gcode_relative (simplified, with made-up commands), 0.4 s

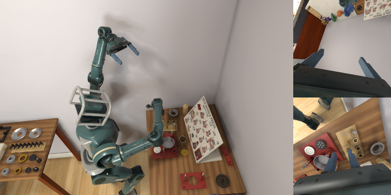R 488 22 940, 1 0 -100, 55 83 0, 34. L 346 19 1596, 33 -86 -39, 91 40 -10, 110. Base. Camera 174 -845 2212, 18 65 -73, 92 -37 -10

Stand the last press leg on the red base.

T1 G91 G1 X-0.7 Y15.6 Z-4.1
